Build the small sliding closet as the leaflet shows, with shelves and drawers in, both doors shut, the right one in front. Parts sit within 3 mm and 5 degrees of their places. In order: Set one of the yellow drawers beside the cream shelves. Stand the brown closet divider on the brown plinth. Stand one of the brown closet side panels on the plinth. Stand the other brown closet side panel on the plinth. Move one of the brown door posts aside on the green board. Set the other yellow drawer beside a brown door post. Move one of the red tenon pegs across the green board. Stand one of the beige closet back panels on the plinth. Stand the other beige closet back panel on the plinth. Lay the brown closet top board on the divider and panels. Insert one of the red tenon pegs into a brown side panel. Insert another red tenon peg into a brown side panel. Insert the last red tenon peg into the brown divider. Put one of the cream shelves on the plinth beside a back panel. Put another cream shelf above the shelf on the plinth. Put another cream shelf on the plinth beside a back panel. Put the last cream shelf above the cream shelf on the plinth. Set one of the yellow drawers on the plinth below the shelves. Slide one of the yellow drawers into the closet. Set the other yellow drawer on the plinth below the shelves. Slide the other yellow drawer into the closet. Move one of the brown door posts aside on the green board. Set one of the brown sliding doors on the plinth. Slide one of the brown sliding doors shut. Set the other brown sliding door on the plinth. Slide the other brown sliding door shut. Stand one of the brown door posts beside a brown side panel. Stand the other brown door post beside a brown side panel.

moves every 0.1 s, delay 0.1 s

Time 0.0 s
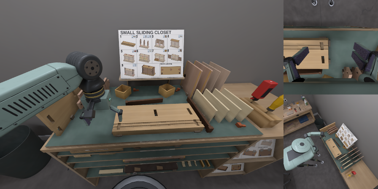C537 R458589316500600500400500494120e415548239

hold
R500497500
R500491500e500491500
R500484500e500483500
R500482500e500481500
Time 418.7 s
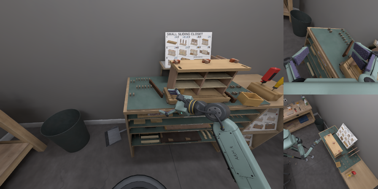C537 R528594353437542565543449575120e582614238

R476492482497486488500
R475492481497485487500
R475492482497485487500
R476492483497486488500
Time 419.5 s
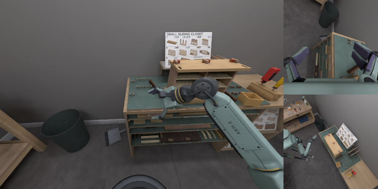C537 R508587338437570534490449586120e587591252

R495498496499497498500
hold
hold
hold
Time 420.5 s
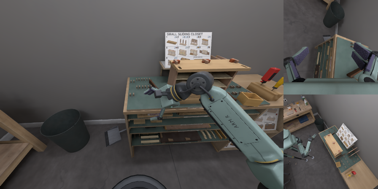C537 R506586337438572531485451586120e587590254

B501491500
B501488500
B502486500
B502484500
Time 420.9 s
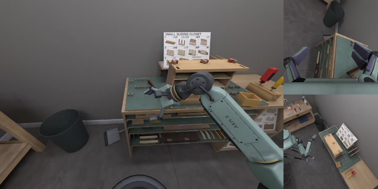C537 R506586337438572531485450586120e587590254

B502483500
B502481500
B503479500
B503477500
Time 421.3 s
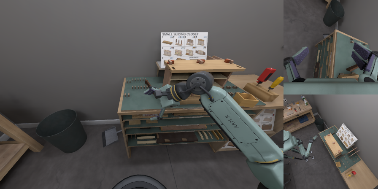C537 R506586337438572531485450586120e588590254

B503474499
B504472499
B504471500
B504470500
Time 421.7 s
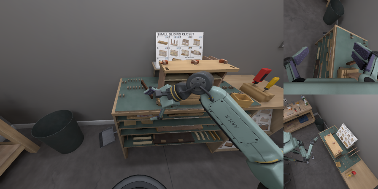C537 R506586337438572531485450586120e588590254

B504468500
B504467500
B504466500
B504464500
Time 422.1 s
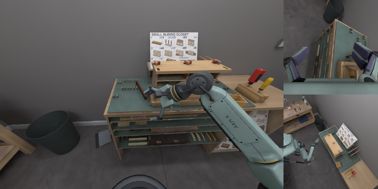C537 R506586337438572531485451586120e588590254

B505462499
B505460499
B505459500
B505459500
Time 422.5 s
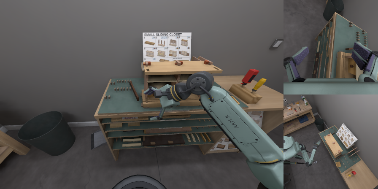C537 R506586337438572531485451586120e587590254

B505458500
B506457500
B506456500
B506455499
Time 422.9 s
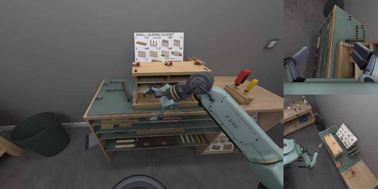C537 R506586337438572531485450586120e589590254

B505454499
B505454500
B506454500
B506452500
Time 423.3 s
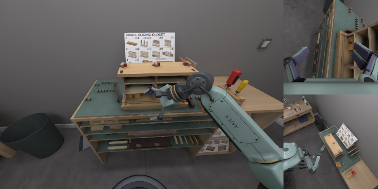C537 R506586337438572531485450586120e587590254

B506452499
B506453499
B506453500
B506452500
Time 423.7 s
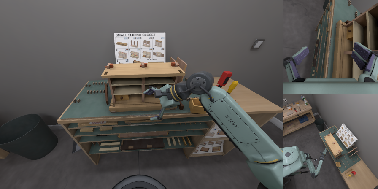C537 R506586337438572531485451586120e587590254

B506451500
B506451499
B506453500
B506453500
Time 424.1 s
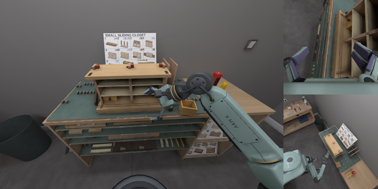C537 R506586337438572531485451586120e587590254

B506454500
B506453499
B506454499
B506456500
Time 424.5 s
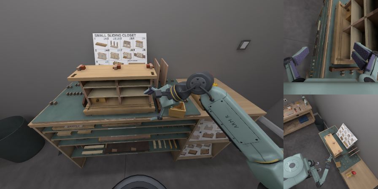C537 R506586337438572531485451586120e586590254

B505457500
B505457500
B505458500
B505459500
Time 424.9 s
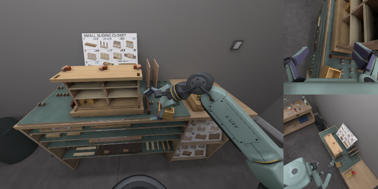C537 R506586337438572531485450586120e586590254

B505459499
B505461499
B505462500
B505464500
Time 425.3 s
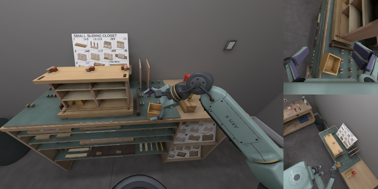C537 R506586337438572531485451586120e586590254

B504465500
B504467500
B504468500
B504470500
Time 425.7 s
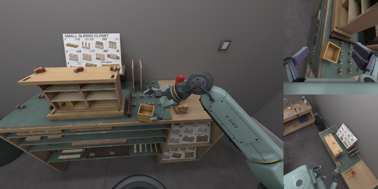C537 R506586337438572531485450586120e587590254

B504472499
B503474499
B503475500
B503477500
